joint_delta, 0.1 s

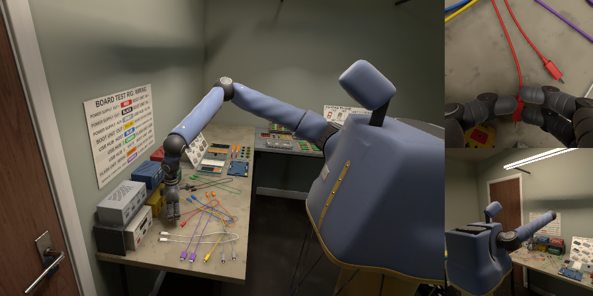R joints 110 23 -123 100 -63 14 53, 780 -87 26, 0 0 -100, -38 93 -1, 3, tips 0 -14 159, 15 10 160, -15 13 160. Torso joints 636. Base. Camera 531 771 739, 4 -92 -38, -100 -6 5

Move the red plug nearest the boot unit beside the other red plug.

R482492506492503489526497t500516489i500488492m500485492 B500500500
